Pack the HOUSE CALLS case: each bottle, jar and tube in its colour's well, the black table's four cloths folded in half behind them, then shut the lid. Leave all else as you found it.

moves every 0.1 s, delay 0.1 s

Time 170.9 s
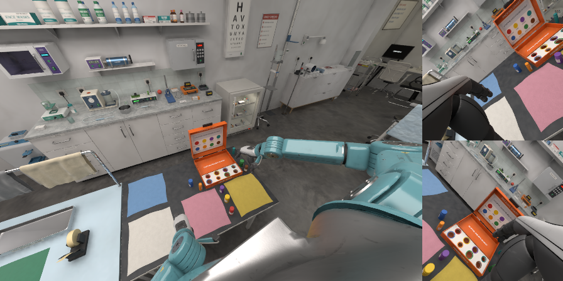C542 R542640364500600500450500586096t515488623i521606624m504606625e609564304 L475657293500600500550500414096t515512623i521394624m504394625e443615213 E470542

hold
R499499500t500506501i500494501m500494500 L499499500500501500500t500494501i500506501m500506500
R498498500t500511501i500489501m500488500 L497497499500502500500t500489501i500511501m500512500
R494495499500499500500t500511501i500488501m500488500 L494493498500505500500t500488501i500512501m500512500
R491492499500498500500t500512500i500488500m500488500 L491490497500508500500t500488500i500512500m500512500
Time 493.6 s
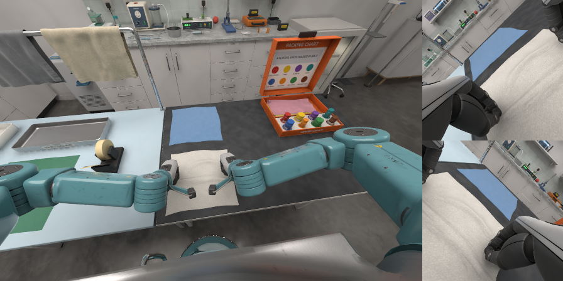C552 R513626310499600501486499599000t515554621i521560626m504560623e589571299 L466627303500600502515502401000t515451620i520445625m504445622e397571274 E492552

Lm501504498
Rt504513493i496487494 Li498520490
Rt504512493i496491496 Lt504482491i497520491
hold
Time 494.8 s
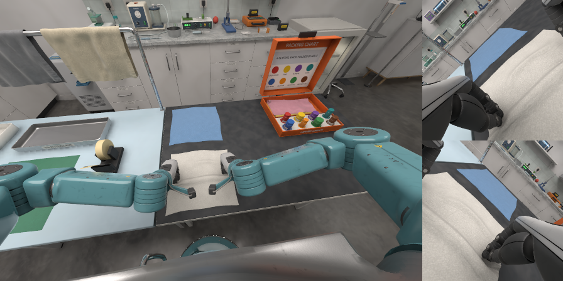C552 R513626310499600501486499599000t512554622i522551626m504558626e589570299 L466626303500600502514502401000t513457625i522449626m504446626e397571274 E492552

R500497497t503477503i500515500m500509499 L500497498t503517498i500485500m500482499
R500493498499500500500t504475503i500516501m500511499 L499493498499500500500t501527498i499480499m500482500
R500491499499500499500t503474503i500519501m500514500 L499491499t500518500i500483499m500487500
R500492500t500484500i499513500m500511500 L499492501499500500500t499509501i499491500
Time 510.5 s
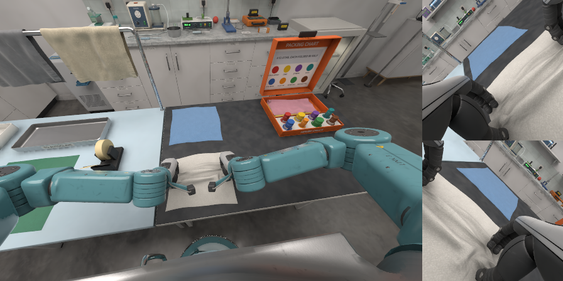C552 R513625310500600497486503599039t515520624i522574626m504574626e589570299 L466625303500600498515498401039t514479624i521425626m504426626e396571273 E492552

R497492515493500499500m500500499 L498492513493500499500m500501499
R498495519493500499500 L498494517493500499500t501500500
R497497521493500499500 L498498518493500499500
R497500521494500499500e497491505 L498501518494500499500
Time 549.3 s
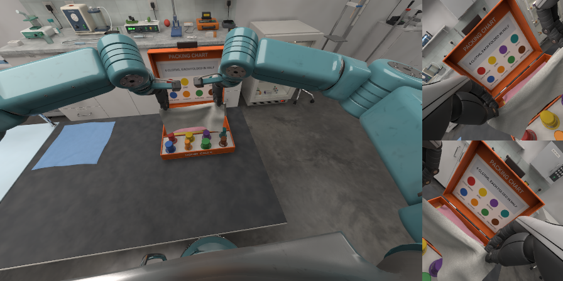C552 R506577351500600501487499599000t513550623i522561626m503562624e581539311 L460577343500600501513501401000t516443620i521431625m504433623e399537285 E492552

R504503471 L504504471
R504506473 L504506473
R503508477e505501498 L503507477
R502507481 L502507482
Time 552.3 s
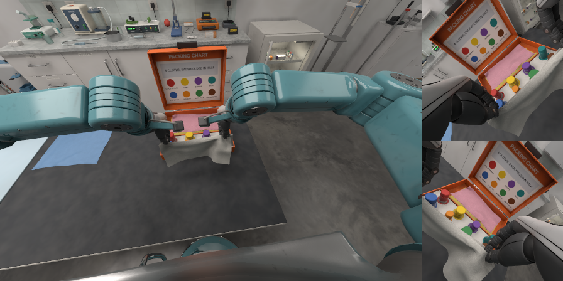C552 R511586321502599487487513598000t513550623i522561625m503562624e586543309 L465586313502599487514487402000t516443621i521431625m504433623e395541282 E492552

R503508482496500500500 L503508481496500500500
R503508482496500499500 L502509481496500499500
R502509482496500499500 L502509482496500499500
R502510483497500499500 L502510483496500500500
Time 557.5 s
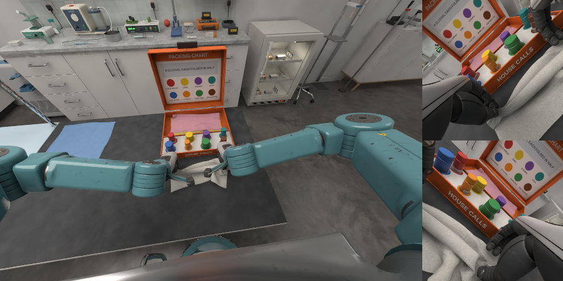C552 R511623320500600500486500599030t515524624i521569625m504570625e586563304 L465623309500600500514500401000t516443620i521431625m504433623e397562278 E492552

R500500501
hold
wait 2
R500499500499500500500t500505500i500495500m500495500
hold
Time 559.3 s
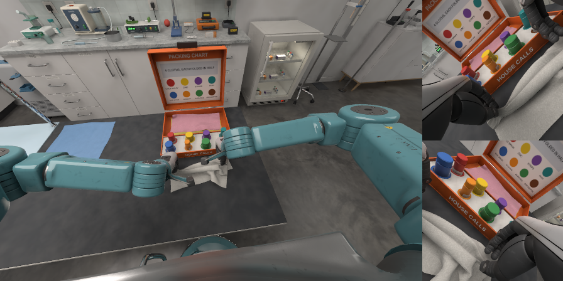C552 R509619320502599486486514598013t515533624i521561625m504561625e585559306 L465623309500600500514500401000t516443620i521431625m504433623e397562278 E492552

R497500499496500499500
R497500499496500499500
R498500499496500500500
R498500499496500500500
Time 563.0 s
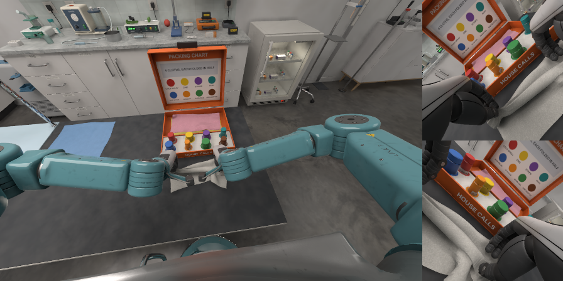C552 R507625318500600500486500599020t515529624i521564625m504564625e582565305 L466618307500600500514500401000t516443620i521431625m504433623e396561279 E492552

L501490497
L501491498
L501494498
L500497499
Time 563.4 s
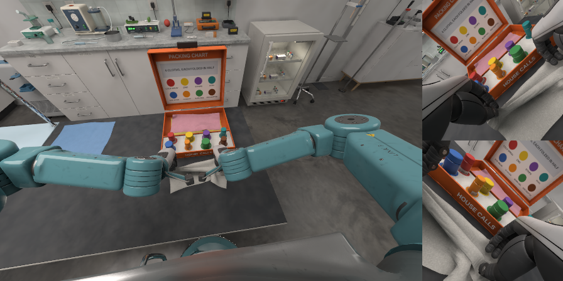C552 R507625318500600500486500599020t515529624i521564625m504564625e582565305 L466614306500600500514500401000t516443620i521431625m504433623e396559279 E492552

L500498500
hold
L500500500
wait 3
R500500500498500500500
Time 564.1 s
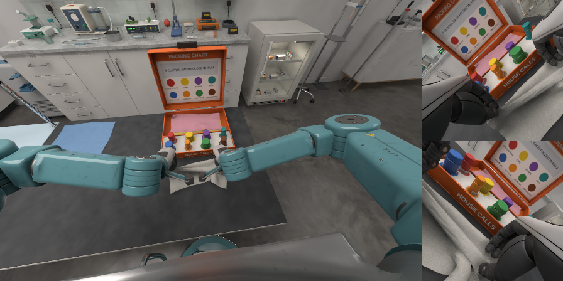C552 R507626318500600500486500599020t515529624i521564625m504564625e582565305 L466613306500600500514500401000t516443620i521431625m504433623e396559279 E492552

R500501501496500500500
R500502502494500499500
R500502501493500499500t500501500
R500502500494500499500
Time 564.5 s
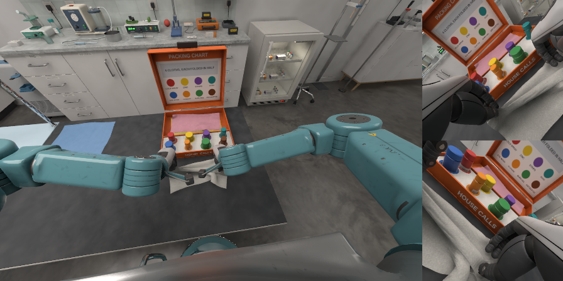C552 R507626318501600494486506599020t515529624i521564625m504564625e582565305 L466613306500600500514500401000t516443620i521431625m504433623e396559279 E492552

hold
R500502500
hold
R500501499
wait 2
Rt500503500i500497500m500498500
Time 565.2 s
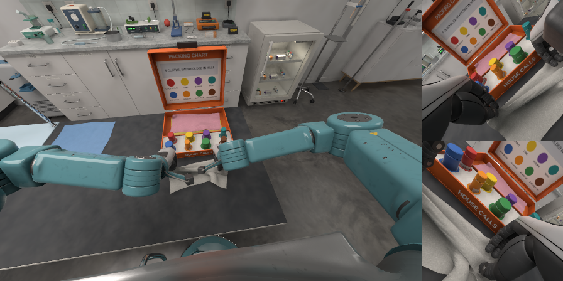C552 R507626318502599490486510599019t515530624i521565625m504564625e582564305 L466613306500600500514500401000t516443620i521431625m504433623e397559279 E492552

Rt500505500i500495500m500496500
hold
Rt500505500i500495500m500496500
R500501499t500504500i500495500m500496500
Rt500505500i500494500m500496501
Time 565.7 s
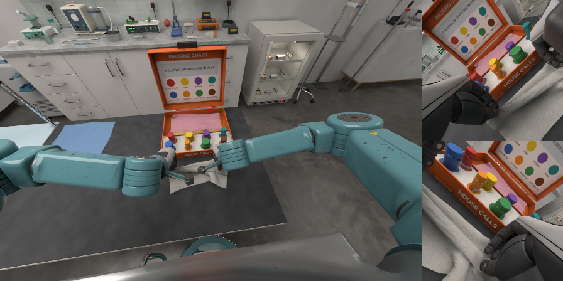C552 R507626318502599490486510599010t515535624i521560626m504560625e582564305 L466613306500600500514500401000t516443620i521431625m504433623e396559279 E492552

Rt500505500i500494500m500496501
Rt500505500i500493499m500495500
Rt500506500i500492499m500494500
Rt500507500i500493499m500494500
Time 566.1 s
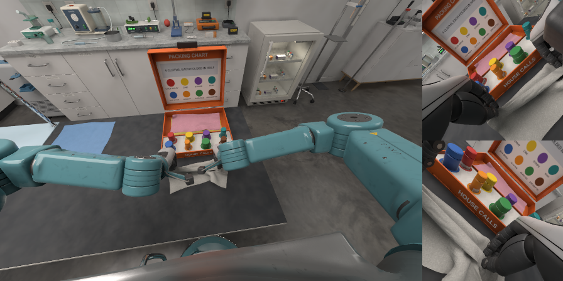C552 R507626318502599490486510599001t515539625i522555626m504555626e582564305 L466613306500600500514500401000t516443620i521431625m504433623e396559279 E492552

Ri499493498m500494499
Rt500510496i499493497m500496498
Rt502524491i497483493m501491495
Rt503534485i497476489m501488494
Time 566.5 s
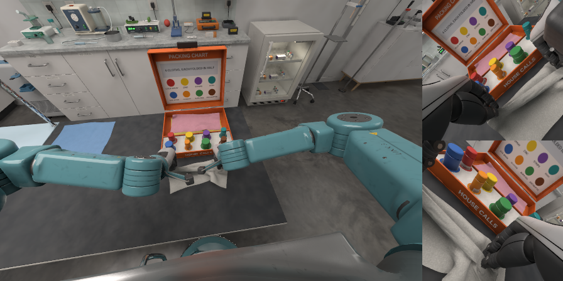C552 R507626318502599490486510599000t515540626i522552626m504551626e582564305 L466613306500600500514500401000t516443620i521431625m504433623e397559279 E492552

Rt504537483i495475488m501488494
R500500499
hold
R503502499
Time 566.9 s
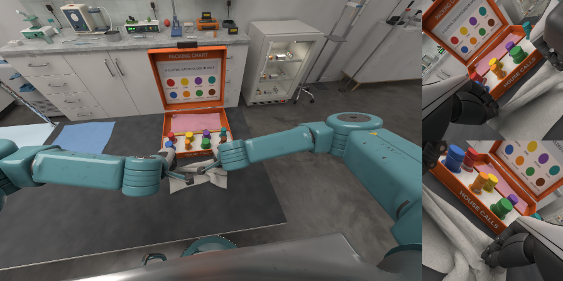C552 R507626317502599490486510599000t512549624i523550625m503545624e582564305 L466613306500600500514500401000t516443620i521431625m504433623e397559279 E492552

hold
R500500499
R500501499t506527486
hold
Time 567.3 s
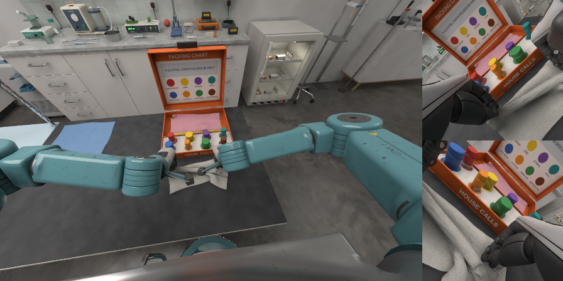C552 R507626317502599490486510599000t513551623i522545624m503546624e582564305 L466613306500600500514500401000t516443620i521431625m504433623e397559279 E492552

R501501499
R500501499
R500502500
hold
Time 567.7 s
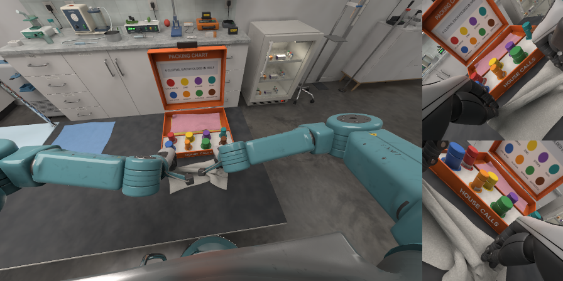C552 R507627317502599490486510599000t513552623i522545624m503546624e582565305 L466613306500600500514500401000t516443620i521431625m504433623e397559279 E492552

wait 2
R500500500t505521489i497486492m502494496 L500501501
R500498500501500500500t503501498i499500499m501505500 L499502502501500500500
R500496500502500501500t502477502i501518502m501522503 L499504504502500500500
R500493500502500501500t503474503i500525502m501522501 L499506506503500500500e499499500
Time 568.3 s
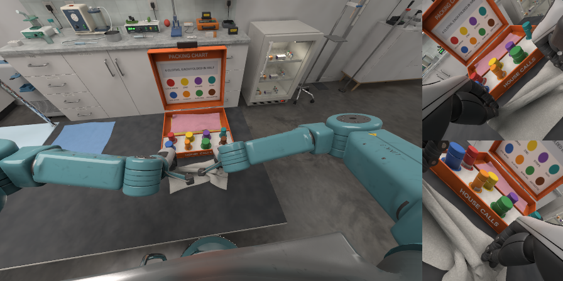C552 R507626317502600490486510599000t513553622i522545624m502548624e582565305 L466613306500600500514500401000t516443620i521431625m504433623e396559279 E492552

R501490500503500501500t502468504i500525502m500516501 L499509507503501500500
R501488500504500501500i500518502m501511500 L498511509504501500500
R503488499504500500500i499507500 L498513509504500500500
R504488499503500500500m501504500 L498512508504500500500
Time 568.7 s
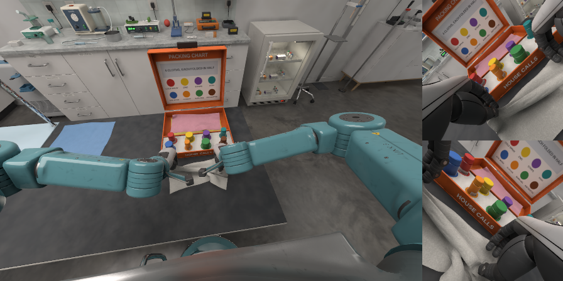C552 R508623317500600495486505599029t515525625i522570625m503568625e583564305 L465617309500600505513505401000t516443620i521431625m504433623e396560279 E492552

R505490499503500500500 L499511506503500500500
R505492499 L499509505502500501500
R504495498501500500500 L500507503502500500500
R503497499501500501500 L500505502
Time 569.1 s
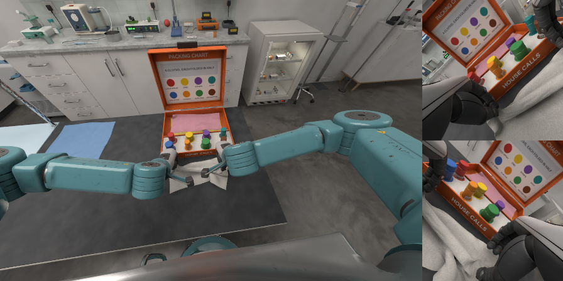C552 R509618317500600499486501599036t515522624i521573625m504572625e585562305 L465622313499600509513509401000t516442620i521431625m504433623e397562278 E492552

hold
hold
hold
hold
Lt503482490i500518495
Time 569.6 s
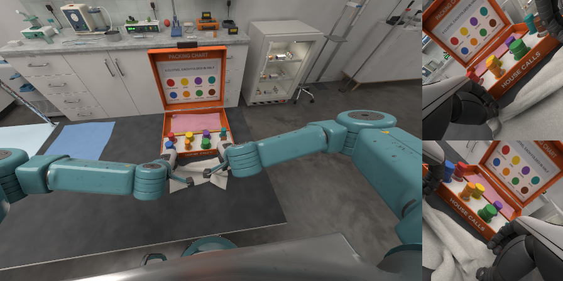C552 R510617316499600500486500599036t515521624i521573625m504572625e586562304 L465623313499599510513510401000t516442620i521431625m504433623e397563278 E492552

Lt502494496i500513497m501500500
Lt500518503i500504499m500497501
Lt501532506i499494501m500494502
Lt500534505i500493501
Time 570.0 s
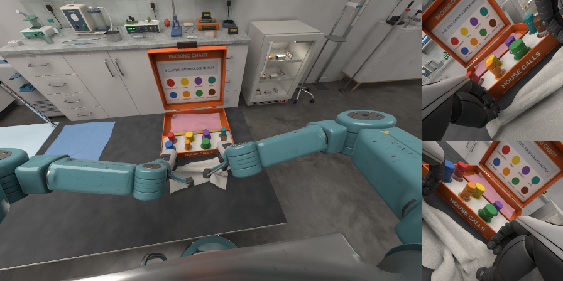C552 R510617316499600500486500599036t515521624i521573625m504572625e586562304 L465623313499599510513510401000t515449621i521435624m504432624e396563278 E492552

Lt499524502i500494501m500497501
Lt499512500
hold
hold
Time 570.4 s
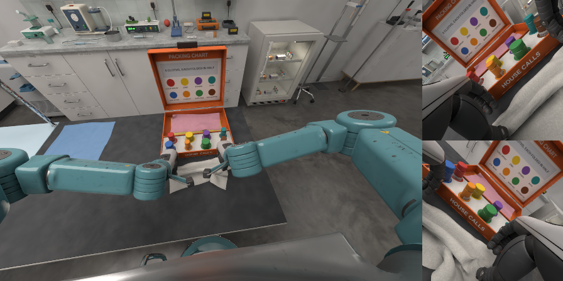C552 R510617316499600500486500599036t515521624i521573625m504572625e586562304 L465623313499599510513510401035t515478625i521428625m504428625e396563278 E492552

hold
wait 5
R500499500 L500498500499500501500
R500499500500500499500 L500496500
R499498500 L501492500498500500500
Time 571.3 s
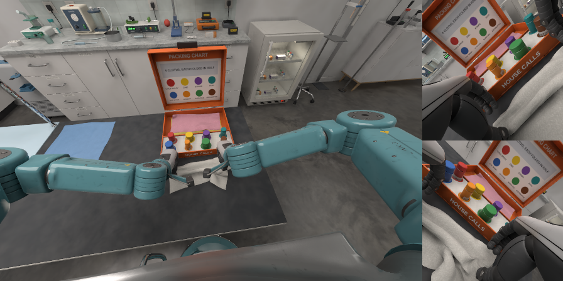C552 R510617316500600500486500599036t515521624i521573625m504572625e586562304 L465622313499600510513510401035t515478624i521428625m504428625e397563278 E492552

R499497500 L500489499496499500500
R500496500 L500487499494499500500
R500497500 L501487498494500499500e499488504
L501490497496500499500
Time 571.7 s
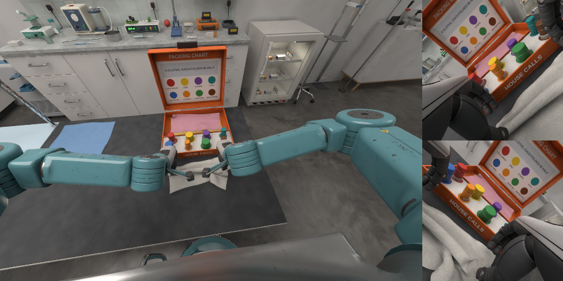C552 R510616316500600500486500599036t515521624i521573625m504572625e585562305 L465618312499600503514504401035t515478624i521428625m504428625e397561279 E492552

R500499500 L500494498497500500500
hold
L500499500
hold
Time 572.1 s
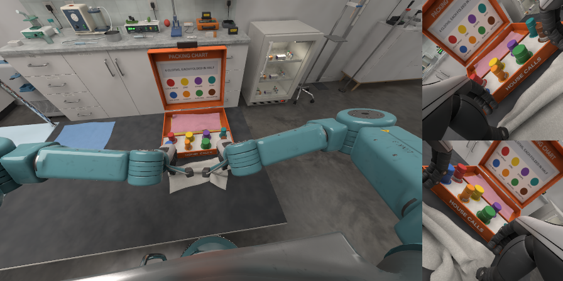C552 R510616316500600500486500599036t515521624i521573625m504572625e586561305 L465615311499600500514500401035t515478624i521428625m504428625e396558280 E492552

hold
B499500500
B490500500
B476500500
B465500500
B463500500
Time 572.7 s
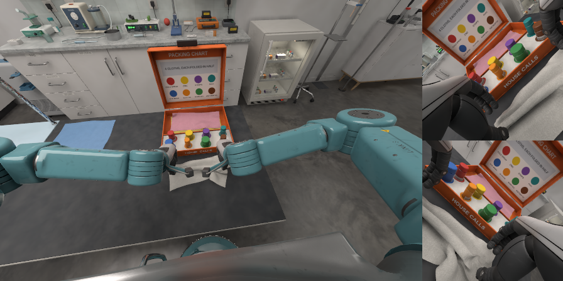C552 R510616316500600499486501599036t515521624i521573625m504572625e586561304 L465616311499600499514499401035t515478624i521428625m504428625e396558279 E492552

B472500500
B488500500
hold
hold
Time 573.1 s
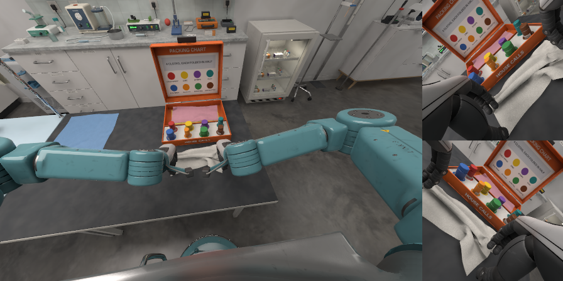C552 R510615317500600500486500599036t515521624i521573625m504572625e585561306 L465615312499600500514500401035t515478624i521428625m504428625e396558281 E492552

hold
hold
hold
hold
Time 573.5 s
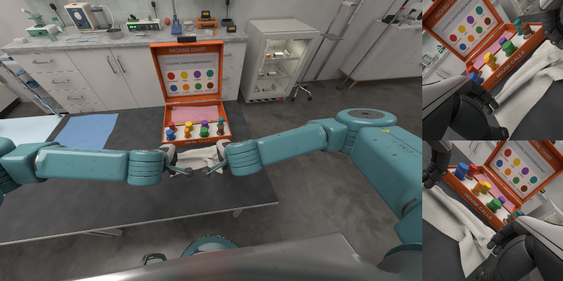C552 R510616316500600500486500599036t515521624i521573625m504572625e586561305 L465615312499600500514500401035t515478624i521428625m504428625e396558280 E492552

hold
hold
R499501500 L500501500
R498502500 L499503501
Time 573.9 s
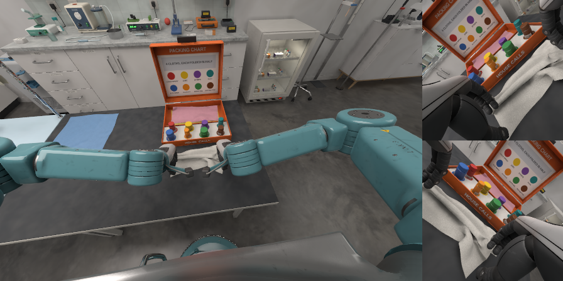C552 R510616316500600500486500599036t515521624i521573625m504572625e586561305 L465615311499600500514500401035t515478624i521428625m504428625e396558280 E492552

R497505499 L498505502
R495507498 L497507502
R494510498 L496510502
R494512498 L496512502501500499500
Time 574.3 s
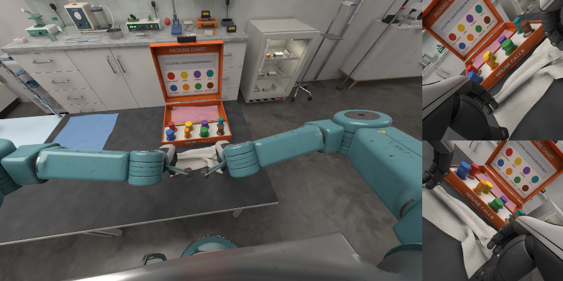C552 R509617316500600500486500599036t515521624i521573625m504572625e584563305 L464617312499600500514500401035t515478624i521428625m504428625e396558279 E492552

R495513499 L498513502
R496513499 L499514501
R498512499 L500512500
R500510500 L500509500
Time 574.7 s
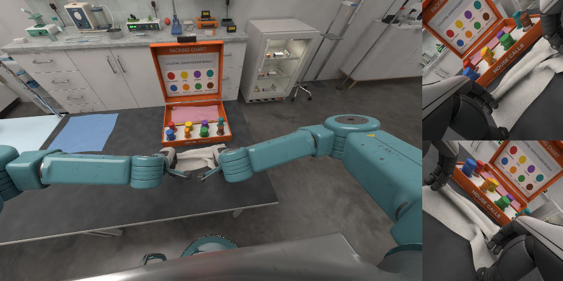C552 R507623315500600500486500599036t515521624i521573625m504572625e582566305 L463623313500600501514501401035t515478624i521428625m504428625e395561277 E492552

R500507500 L500507500
R500505500 L500505500
hold
hold
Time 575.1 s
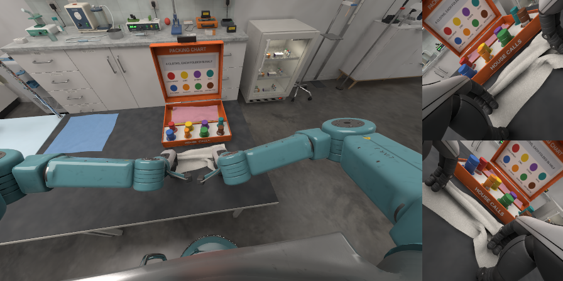C552 R506626315500600500486500599036t515521624i521573625m504572625e581568304 L463626313500600501514501401035t515478624i521428625m504428625e395563277 E492552

hold
R501501500 L500501500
R501501500 L500502500
R500502500m499500500 L500503500
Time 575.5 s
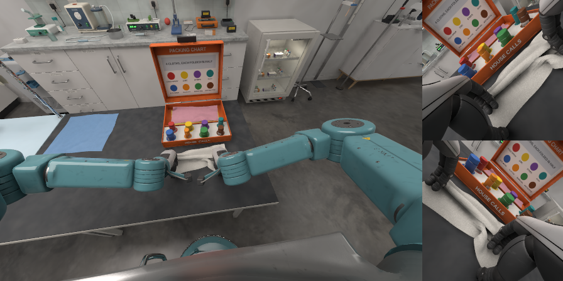C552 R506626315500600500486500599036t515521624i521573625m504573625e581568304 L463626313500600501514501401035t515478624i521428625m504428625e395563277 E492552

R500502500 L500504500
R500502500 L500504500
R500503501i500499500 Lm500499501
R500503501500500500500m500500501 Lm500498501
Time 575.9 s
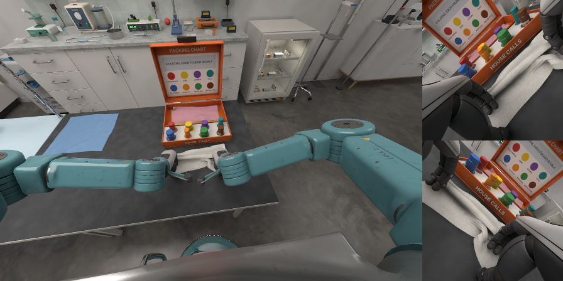C552 R506627316500600500486500599036t515521625i521572625m504572625e581568304 L463626313500600502514502401035t515478624i521429625m504429625e395564277 E492552

Li500498501
R501503500i501500500
hold
Ri501501500m500502501
Lm500497501
Rm501502501 Li501497500
R500503499t500506500i499496500m500496500 L500504499t500495500i500505500m500504501
R501503498m500495500 L500503498500500500500
R501503497500500500500i499495500 L500503497t500495500m500505500
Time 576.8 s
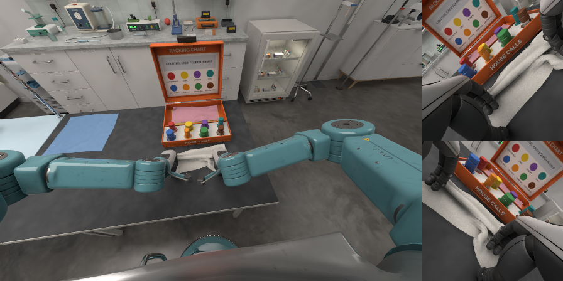C552 R506627315500600501486499599034t515522625i521571625m504570625e581568304 L463626313500600502514502401032t515476624i521430626m504429625e395564277 E492552

R501503497t500506500i500495500m500495500 L500504495500500500500t500496500i500506500m500506500
R501503497t500506500i500495500m500495500 L501504495t500496500i500506500m500506500
R501503498t499506500i500495500m500495500 L501504495t500496500i500507500m500506500
R501503498501500500500t500506500i500495500m500494500 L501505495499500500500t500496500i500508499m500506499
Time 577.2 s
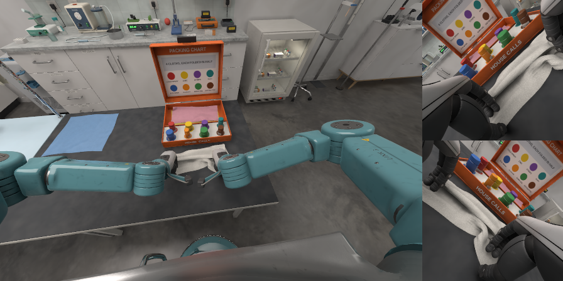C552 R506626314500600501486499599023t516527625i521565625m504565626e582569304 L463626312500600504514504401021t515471624i521435626m504434626e395564276 E492552

R501503498t500507499i500495500m500494500 L500505495t500496500i500508499m500506499
R501503498t500507499i500495500m500494500 L500504495499501501500t500496500i500504499m500506500
R501503498501500500500t500507499i500495500m500494499 L500504495500501501500t500496500m500505500
R501503497i500495500m500494499 L501505495t500496500m500505500
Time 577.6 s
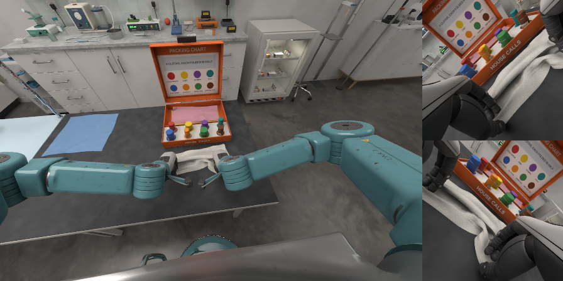C552 R507626313500600502486498599013t516531625i521559626m504560626e582569303 L464626311499600505514505401011t515466624i521439626m504441626e395565276 E492552

R501503496501500500500t500506500i500494500m500498500 L501504495500500500500t500495500m500506500
R501503497t499505500i500494500 L500504495500500500500t500496500m500505500
R501504496501500500500t499505499i500494499m500500499 L500504495501500500500t500496500m500506500
Rt499506499i500493498 Lt500496500m500506500
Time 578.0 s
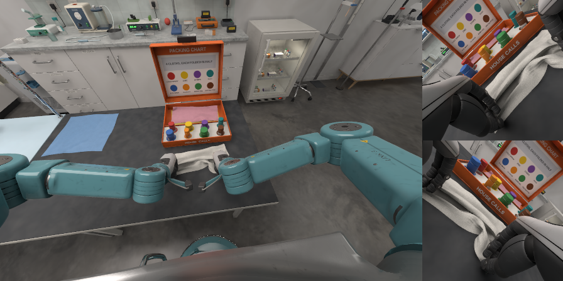C552 R507626312499600504486496599004t516537625i521553626m504558626e582570303 L464626310499600507513507401003t515461624i521440626m504446626e396565276 E492552

Rt499506499 Lt500496500m500501499
R500503499t500506498m500498499 Lt500494500
Rt501517493i498486494m501493497
Rt503528487i497478490m501490496 Lt500494499
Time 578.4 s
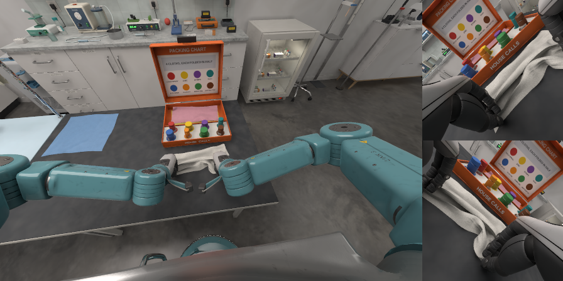C552 R507626312499600504486496599001t516539625i522553626m504557625e582570303 L464626310499600508513508401001t515458625i521440626m504445626e396566276 E492552

Rt503530485i497476488m501491496 L499504499t501489495i500508497m501507497
Lt503478489i499516494m501511495
R500503499500500500500m500494497 Lt504469483i499521491m501514493
Rt505522489i497480490
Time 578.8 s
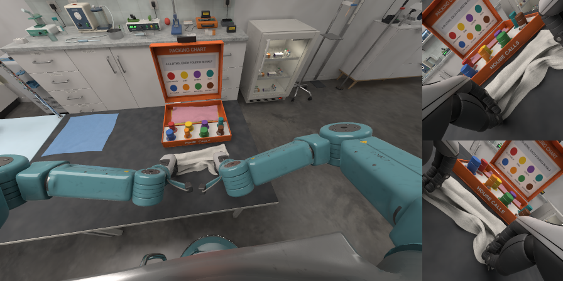C552 R507627312499600504486496599000t513547621i522548625m505551622e582570303 L464626309499600507513507401000t515457624i521443625m504445626e396566276 E492552

hold
Lt503470484i497517492
Lm501509495
hold
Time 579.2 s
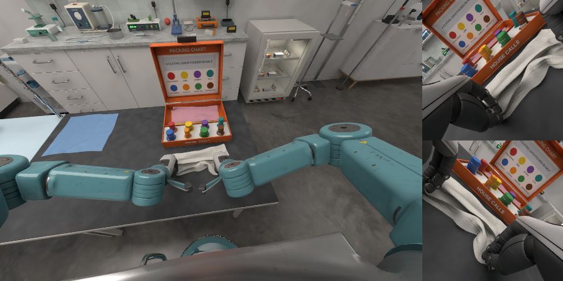C552 R507627312499600505486495599000t513547621i521548625m504551623e582570303 L464626309499600507514507401000t516456624i522443624m504449624e395566276 E492552

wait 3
R500501500 L501502500499500500500
R500499500 L501500500
R501495501499500499500 L500497500498500500500
R501492503 L500493501497500500500
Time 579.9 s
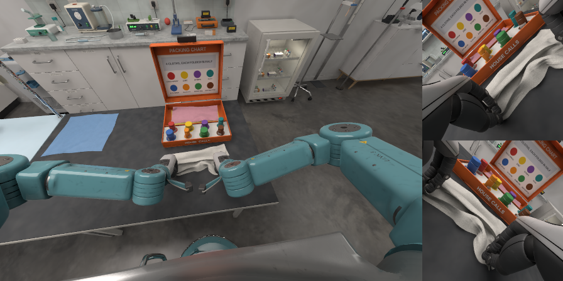C552 R507626311499600504486496599000t513547622i521548625m504551623e582570303 L464626309499600506513506401000t516456624i522442624m504449624e396566276 E492552

R501489504498500500500 L500490502
R502488506 L500488503498500499500
R504488508498500500500 L500489503497500499500
R505489509 L500489504
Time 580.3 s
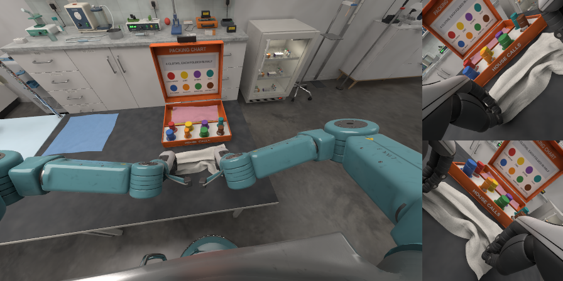C552 R508622313500600502486498599000t513547622i521548625m504551623e583568303 L464622310500600502514502401000t516456624i522442624m504449624e395563276 E492552

R505492509499500500500 L499491505498500500500
R504494508499500500500i497482490 L499494504
R503496506 L500496503
R502498504 L500498502
